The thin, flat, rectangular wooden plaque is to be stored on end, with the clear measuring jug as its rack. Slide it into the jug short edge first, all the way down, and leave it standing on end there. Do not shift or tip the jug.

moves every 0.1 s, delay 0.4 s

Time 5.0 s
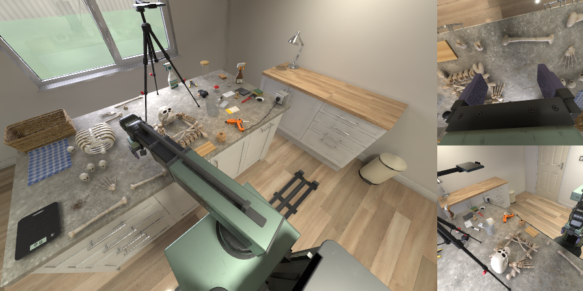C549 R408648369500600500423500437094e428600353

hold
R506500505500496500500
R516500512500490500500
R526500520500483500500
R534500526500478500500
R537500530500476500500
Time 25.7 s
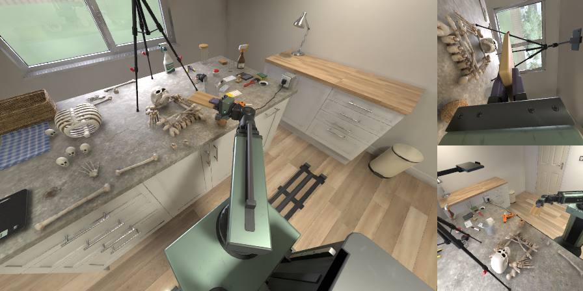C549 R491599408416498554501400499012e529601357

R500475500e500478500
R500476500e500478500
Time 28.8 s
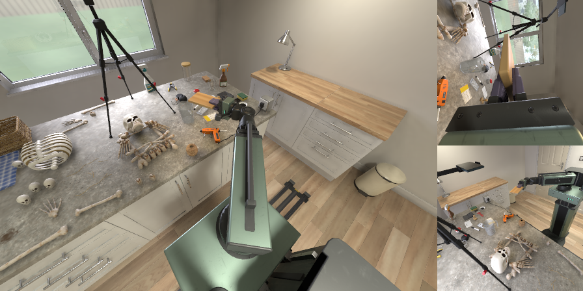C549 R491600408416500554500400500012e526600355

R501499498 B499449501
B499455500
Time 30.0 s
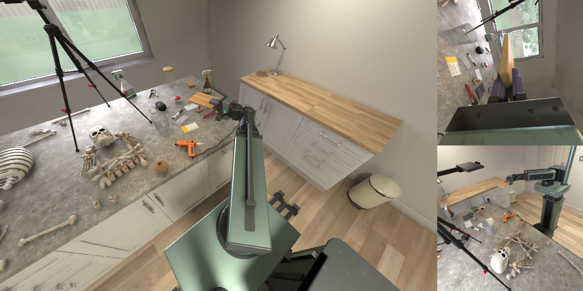C549 R491600408416500554500400500012e530600357

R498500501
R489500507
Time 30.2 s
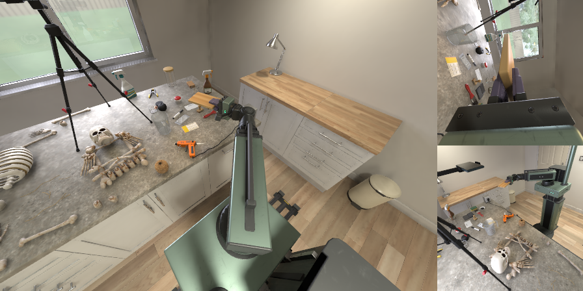C549 R491600408416500554500400500012e529600357

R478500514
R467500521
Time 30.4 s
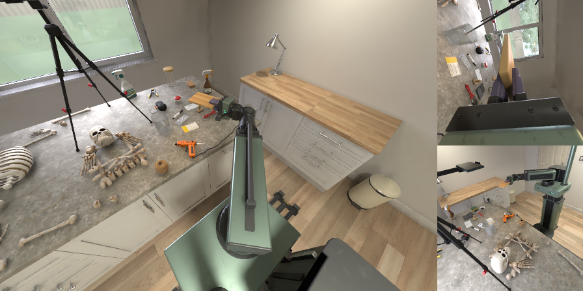C549 R491600408416500554500400500012e530600357

R461501524500500499500
R458509524498499495500
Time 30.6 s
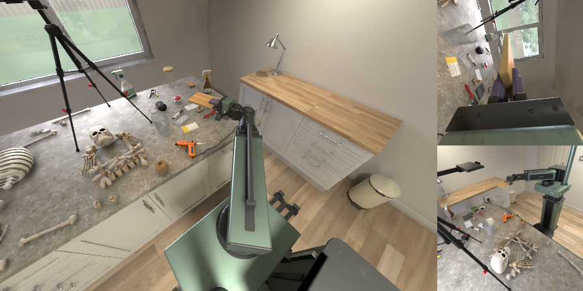C549 R490600409416500554500400500012e529600357

R458517522496498491500
R459521522495498489500
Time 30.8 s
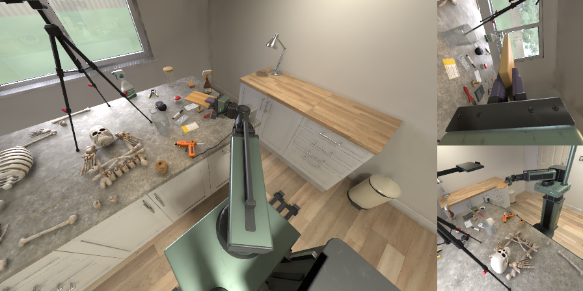C549 R485600413416500554500400500012e526600360

R459523522495498488500
R459524521494497487500
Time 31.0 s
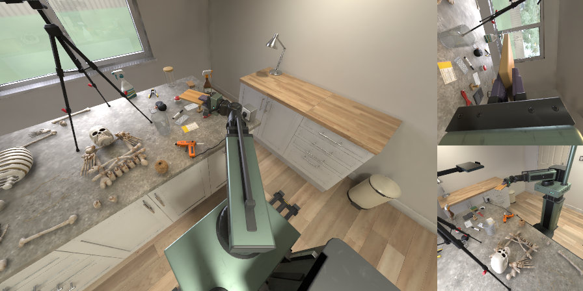C549 R476601418416502554498400500012e519600365

R460524521494497486500
R460523521494497486500
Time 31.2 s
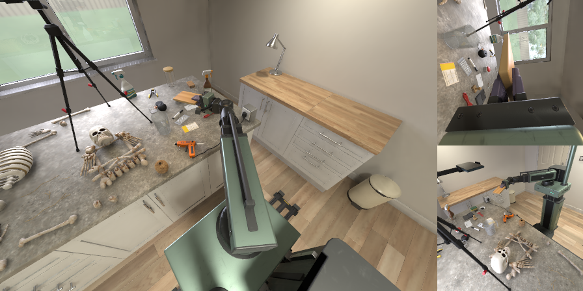C549 R466605423415510552491401504012e512600371

R460523521494497486500
R461524522494497486500
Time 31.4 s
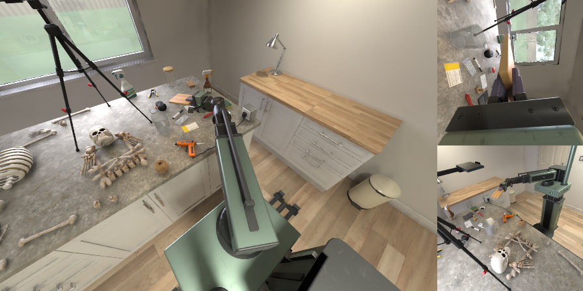C549 R457609427416520550482402507012e505600377

R461524522493497486500
R461524521493497485500
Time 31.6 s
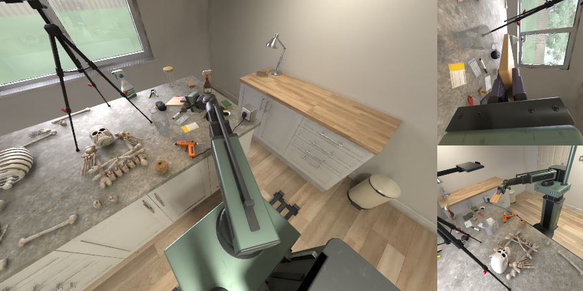C549 R448615432417531547471405511012e497600383

R462523521494497485500
R463523522494497485500
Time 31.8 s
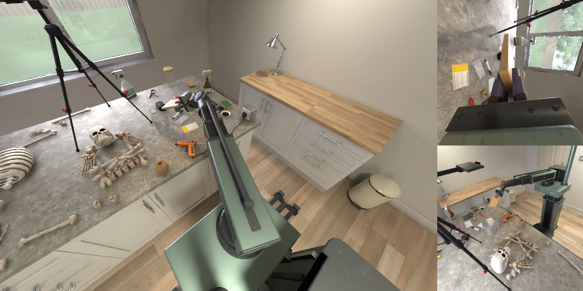C549 R440620437420541544461409514012e488600390

R464521522493497485500
R471517517494498487500
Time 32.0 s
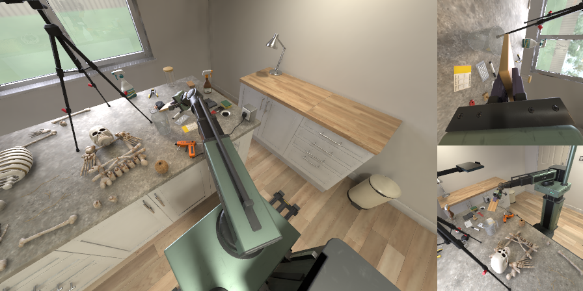C549 R431625442424552540451415518012e479600397

R480511512496499491500
R491505506498499496500
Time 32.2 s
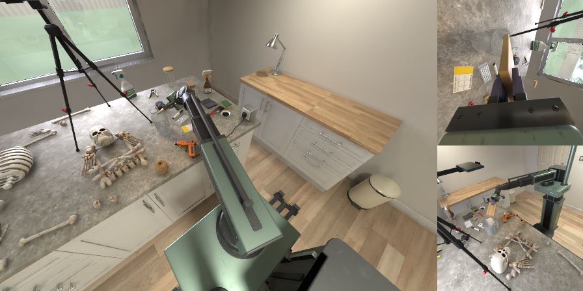C549 R422630446430562535441422520012e469600404

hold
hold
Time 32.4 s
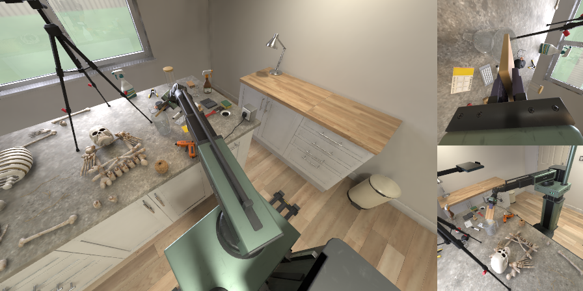C549 R415635451437571530432430523012e458600412

R500500499
R499501501500500499500
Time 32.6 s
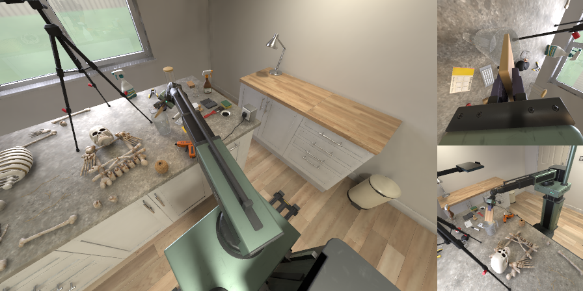C549 R411637453441576528428435524012e452600416

R495505505499500496500
R491509508498500492500
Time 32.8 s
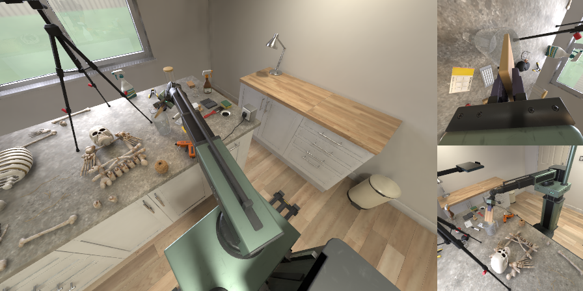C549 R411637453441576528428435524012e451600417

R488513508496500488500
R488514506495500486500
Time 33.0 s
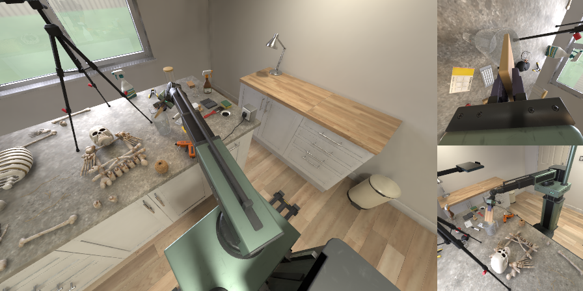C549 R411637453441576528428435524012e451600417

R487514504495500485500
R487513504495500484500
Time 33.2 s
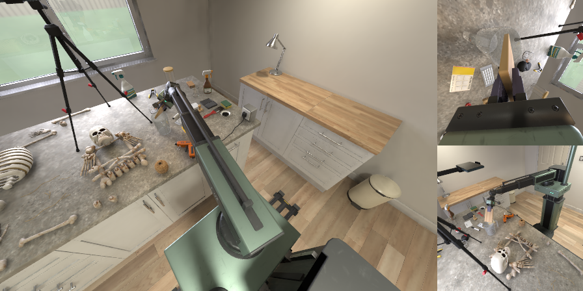C549 R409638455445579527425439525012e449600418

R487511505495500484500
R486508505494500484500
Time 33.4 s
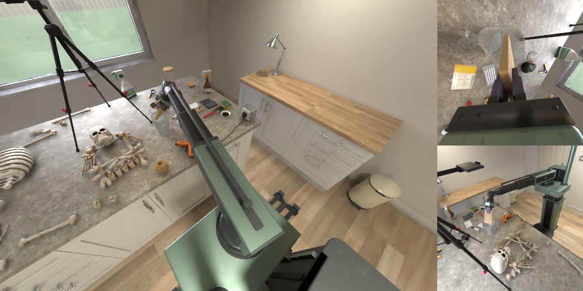C549 R407641456453585524419447527012e443600422

R486507505494500484500
R485505504495500485500
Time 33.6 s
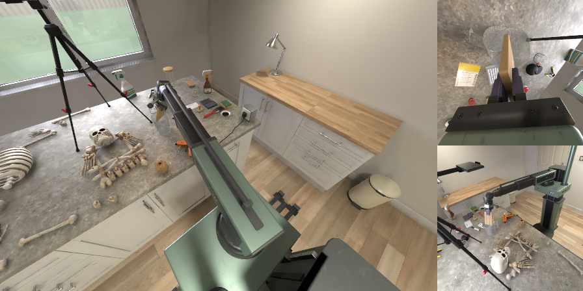C549 R404644457463591521414458528012e436600424

R488503504496500488500
R492501502497500491500
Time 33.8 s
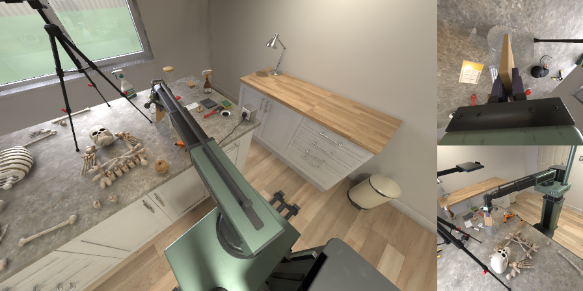C549 R401646458474595517409470530012e429600428

R496501501
hold
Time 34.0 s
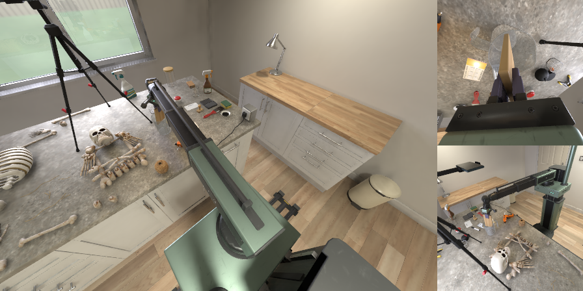C549 R398648459486598513406483531012e420600431

R500500500500500500500
hold
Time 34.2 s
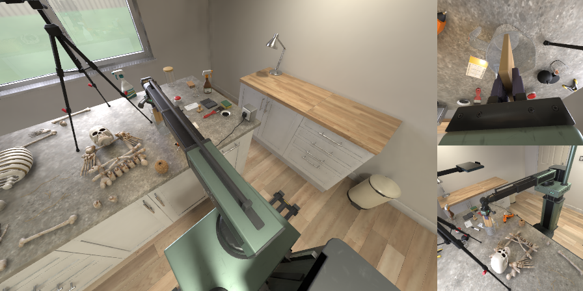C549 R396648460495599510405492531012e414600434

hold
R500504500e500504501
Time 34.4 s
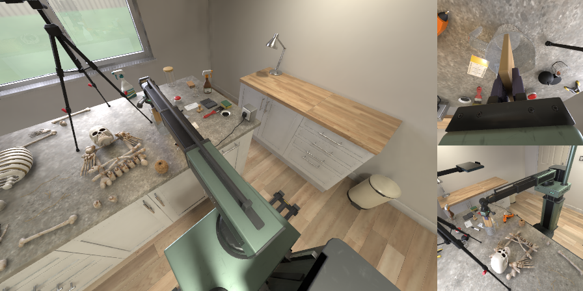C549 R395648460497600510405494531012e411600435

R500512500e500512501
R500520500e500519501
R500526500e500522501
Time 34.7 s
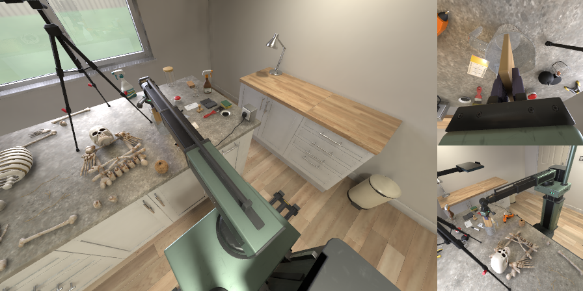C549 R395648460497600510405494531012e410600435

R500529500e499522502
R500528500e500522501
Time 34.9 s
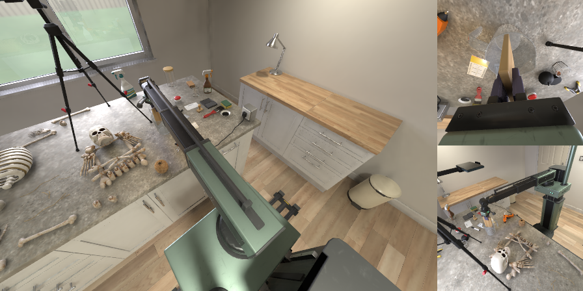C549 R395648460497600510405494531012e410599435

R500528500e500522501
R500527500e500522501
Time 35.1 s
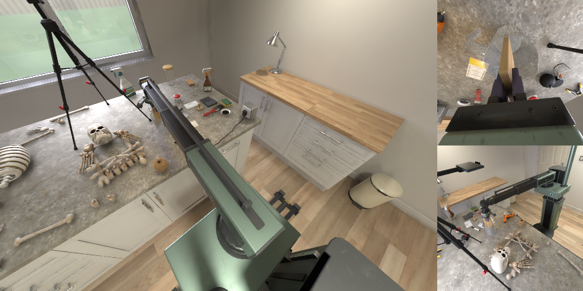C549 R395648460497600509405494531012e411598435

R500525500e500522500
R500520500e500520500
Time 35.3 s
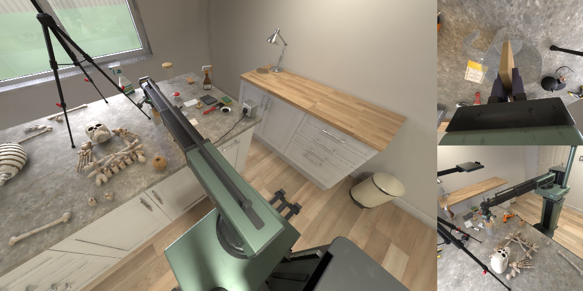C549 R395648460497600509405495531012e410598435

hold
hold
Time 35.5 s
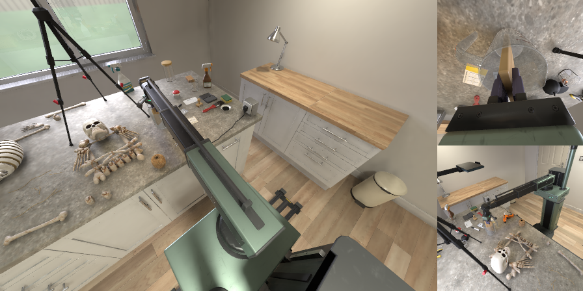C549 R395648460497600509405495531012e410598435

hold
R500500500
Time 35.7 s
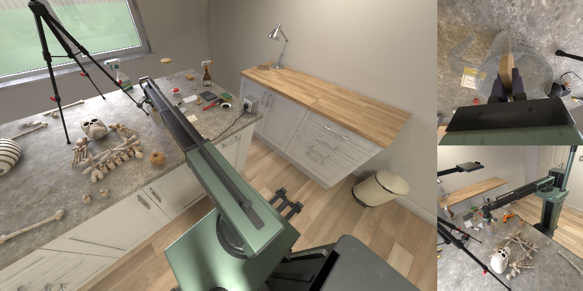C549 R395648460497600509405494531012e410599435

hold
R500501500500500500531
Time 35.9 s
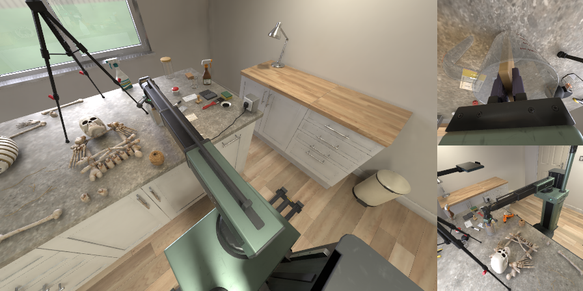C549 R395648460497599510405494531012e410600435

hold
R500500500
hold
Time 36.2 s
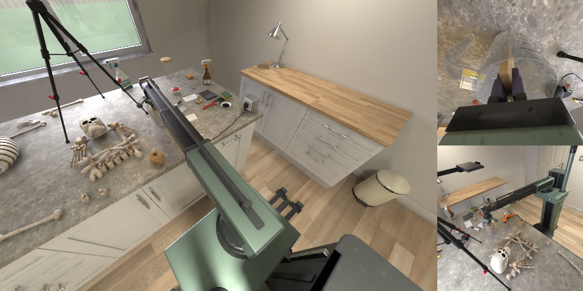C549 R395648460497600510405494531012e410600435

hold
hold
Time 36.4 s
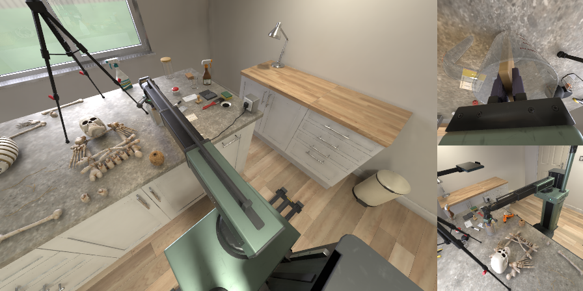C549 R395648460497600510405494531012e410600435

hold
hold
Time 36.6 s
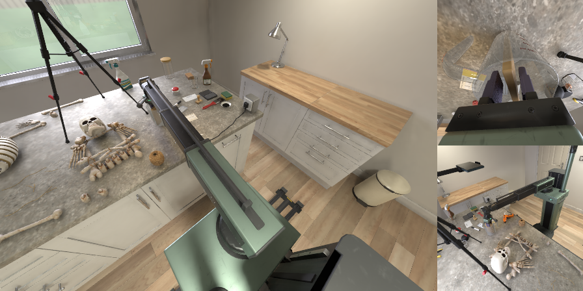C549 R395648460497600510405494531040e410600435

hold
hold
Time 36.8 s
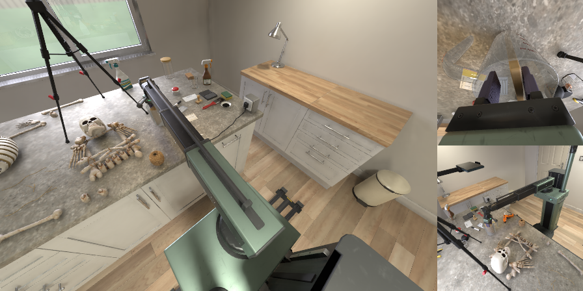C549 R395648460497600510405494531043e410600435

R500499500
R500494500e500494501
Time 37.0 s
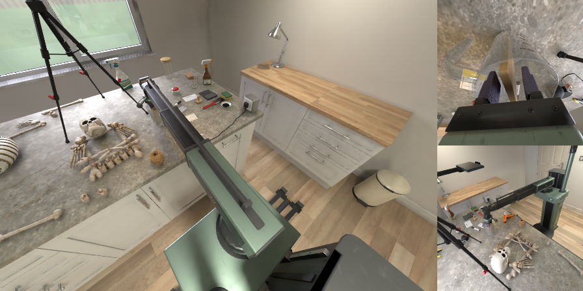C549 R395648460497600510405494531043e410600435

R500488500e500488501
R500481500e500482500
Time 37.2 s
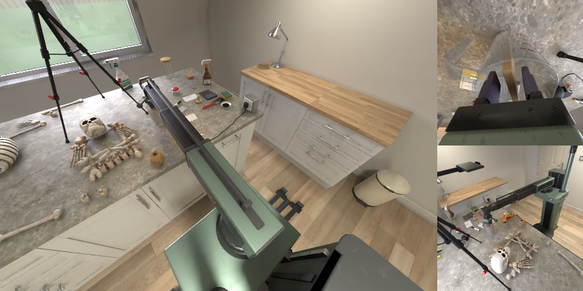C549 R395648460497600510405494531043e410600435

R500475500e500479500
R500471500e500478500
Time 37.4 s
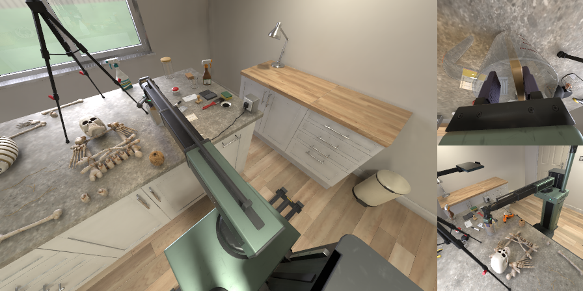C549 R395648460497600510405494531043e410600435

R500472500e500478500
R500472500e500478500
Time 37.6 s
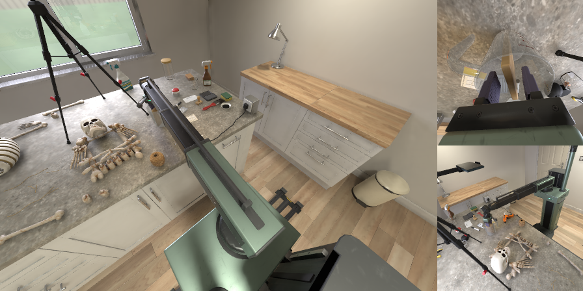C549 R395648460497600510405494531043e410601435

R500472500e500478500
R500472500e500478500
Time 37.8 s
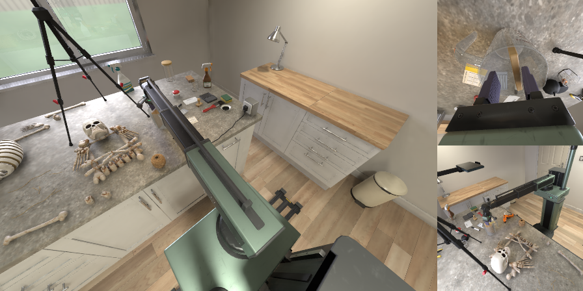C549 R395648460497599510405494531043e410601435

R500472500e500478500
R500473500e500478501
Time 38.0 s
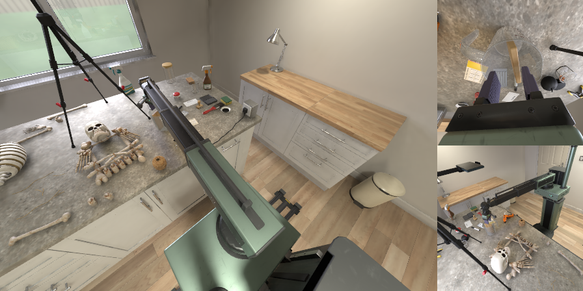C549 R395648460497599510405494531043e411601435

R500477500e500478501
R500485500e500485501
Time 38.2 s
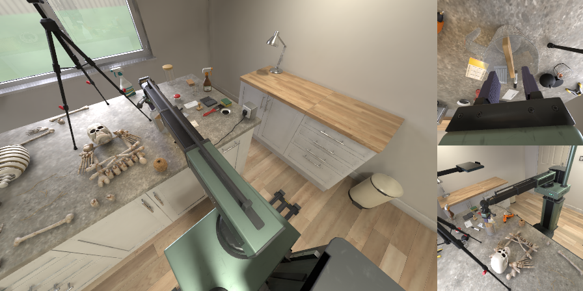C549 R395648460497599510405494531043e411601435

hold
hold
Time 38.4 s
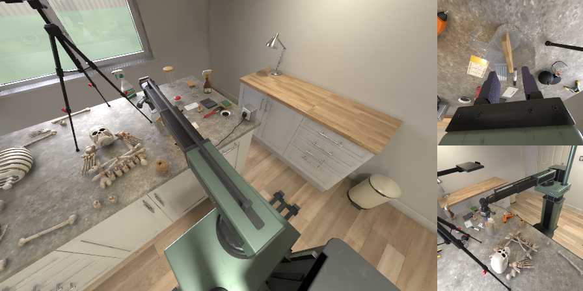C549 R395648460497599510405494531043e411601435

hold
hold
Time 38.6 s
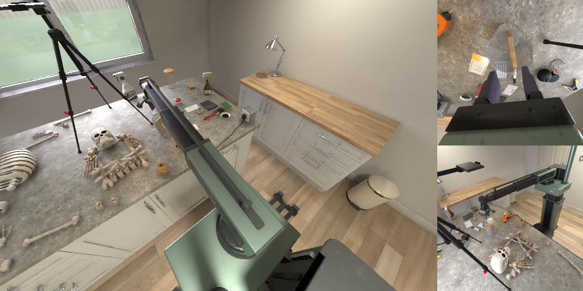C549 R395648460497600510405494531043e410601435

hold
hold
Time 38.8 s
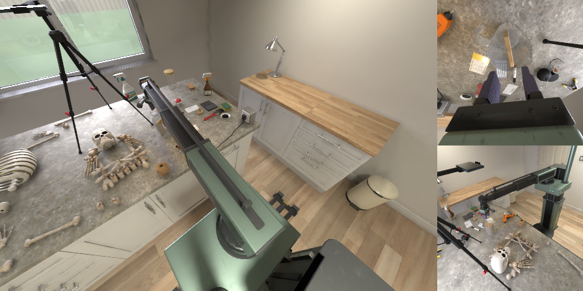C549 R395648460497600509405494531043e410600435

hold
hold
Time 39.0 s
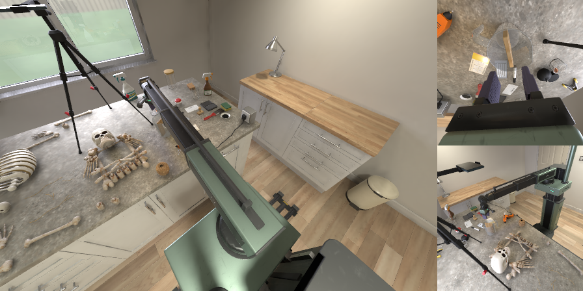C549 R395648460497600510405494531043e410600435

hold
hold
